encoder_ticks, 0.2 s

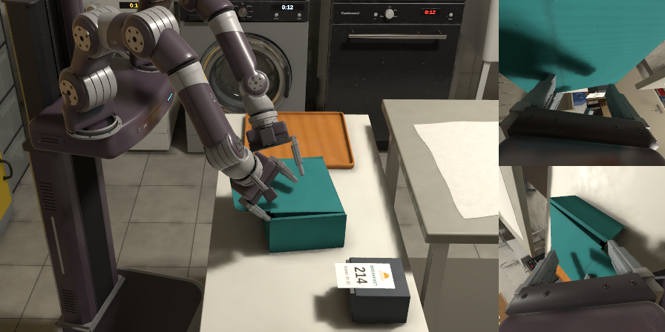R joints 24 26 39 80 -118 -45 -38, 520 -242 145, 37 52 -77, -45 -63 -64, 94. L joints -34 25 47 67 64 10 -102, 507 -158 141, 39 -46 -80, 91 32 26, 94. Torso joints 719. Base. Camera 777 -1438 986, -22 82 -53, 97 26 0
2322,2341,2497,2957,706,1534,1613,94,1659,2330,2588,2808,2776,2163,891,94,719,0,0,2048

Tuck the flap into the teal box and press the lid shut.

2322,2341,2496,2958,706,1532,1616,94,1658,2331,2594,2803,2780,2164,890,94,719,0,0,2048
